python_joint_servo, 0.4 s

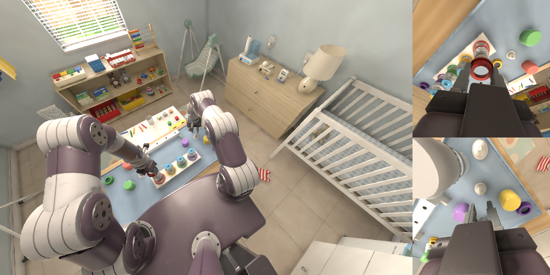R joints 8 65 23 59 1 35 19, 535 -253 111, -1 1 -100, -47 -88 -1, 26. L joints -16 24 40 106 0 10 154, 358 103 205, 1 0 -100, 66 75 1, 47. Torso joints 858. Base. Camera 0 -37 939, 45 -26 -85, -50 -87 0
right.servo_j([0.135, 1.128, 0.405, 1.021, 0.018, 0.603, 0.337])
right.gripper.move(0.026)
left.servo_j([-0.277, 0.411, 0.691, 1.848, 0.001, 0.179, 2.692])
left.gripper.move(0.047)
torso.move(0.858)
base.move(0.000, 0.000, 0.000)

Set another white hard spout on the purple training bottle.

right.servo_j([0.145, 1.209, 0.374, 0.947, 0.008, 0.614, 0.402])
left.servo_j([-0.277, 0.413, 0.694, 1.848, -0.003, 0.173, 2.696])
left.gripper.move(0.037)
